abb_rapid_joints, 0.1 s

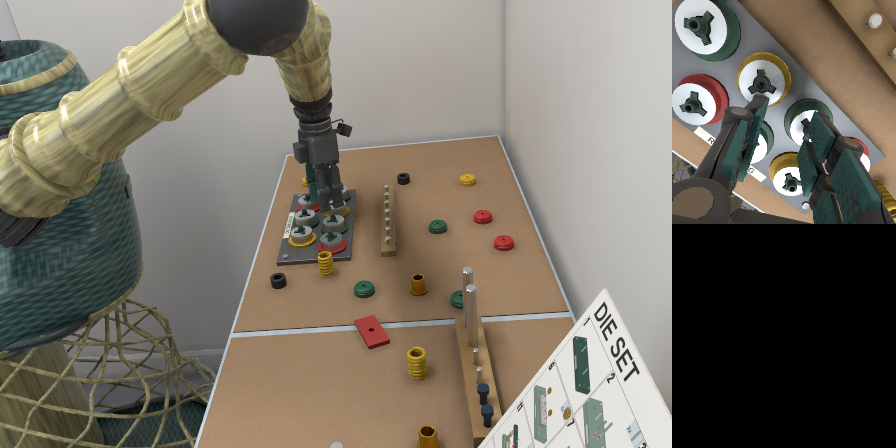R joints 123 24 55 121 -72 -59 69, 578 -1 74, 0 -1 -100, 22 -97 0, 39. Torso joints 532. Base. Camera 448 -1187 676, 10 87 -49, 97 -19 -13
MoveAbsJ [122.9,24.2,54.5,121.2,-71.7,-59.1,69.4], vmax, fine, tool0;
g_MoveTo 39.3;
Set_torso [532.0];
Set_base [0.0,0.0,0.0];

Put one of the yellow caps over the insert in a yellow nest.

MoveAbsJ [122.0,18.8,56.6,118.6,-70.4,-58.2,74.7], vmax, fine, tool0;
g_MoveTo 48.5;
